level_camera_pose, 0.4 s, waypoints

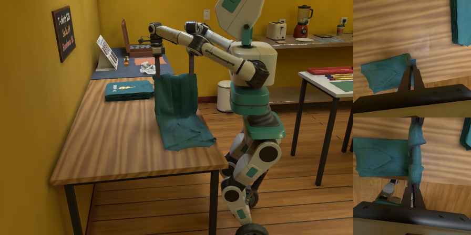R 78 480 1681, 1 100 -1, -8 1 100, 6. L -114 481 1652, 1 100 -1, -8 1 100, 9. Base. Camera 734, -1 41 91, 100 2 0
R519620670501600499492501600006 L472620663501600499492501600009 B500500500

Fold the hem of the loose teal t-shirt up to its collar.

R520619669501600499492501600007 L472619662501600499492501600007
